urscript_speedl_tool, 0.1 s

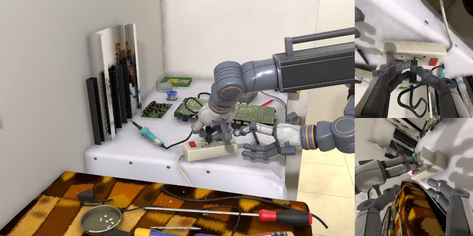R 158 411 820, -86 26 44, 42 84 33, 55, tips 0 -37 145, 12 35 146, -12 35 147. L 73 418 888, -13 80 59, -97 2 -24, 7, tips 0 12 144, 12 -12 146, -12 -12 146. Camera 489, -1 38 92, 100 3 0

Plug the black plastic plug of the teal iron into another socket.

speedl(in_tool([0.000, 0.000, 0.000, 0.00, 0.00, 0.00]), a=5) # right
rq_move(143) # right
set_thumb([0.000, 0.000, 0.000]) # right
set_index([0.000, 0.000, 0.000]) # right
set_middle([0.000, 0.000, 0.000]) # right
speedl(in_tool([0.013, 0.005, 0.019, 0.00, 0.00, 0.00]), a=5) # left
rq_move(255) # left
set_thumb([0.000, 0.001, 0.010]) # left
set_index([0.000, 0.001, -0.010]) # left
set_middle([0.000, 0.000, 0.000]) # left
